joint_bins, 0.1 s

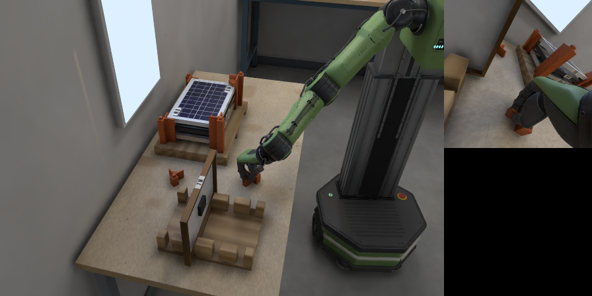R joints 32 43 42 -94 101, 393 -638 32, -4 4 -100, -67 -74 0, 2, tips 15 37 124, 24 53 126, 6 54 125, -10 40 63. Torso joints 712. Base. Camera 1367 -686 972, -77 -3 -64, -4 100 0

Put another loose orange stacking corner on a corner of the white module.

127 130 135 122 127 0 128 128 128 128 127 128 128 128 128 128 128 127 128 128 128 128
